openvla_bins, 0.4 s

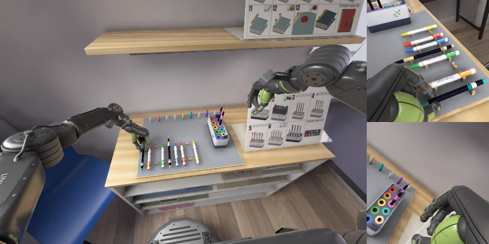R 262 -55 486, 0 69 73, -14 -72 68, 13, tips 20 24 125, 21 61 126, 5 43 114, -9 34 64, -20 35 59. L -202 135 650, 6 95 31, -99 9 -9, 0, tips 23 -41 123, 22 -60 125, 5 -37 69, -9 -34 64, -20 -36 59. Base. Camera 585, 0 -70 -72

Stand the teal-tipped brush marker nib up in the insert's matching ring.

128 128 128 128 128 128 35 128 128 128 128 128 128 128 128 128 128 128 128 128 128 128 129 114 115 131 130 128 0 128 128 128 128 128 128 128 128 128 128 128 128 128 128 128 128 128 128
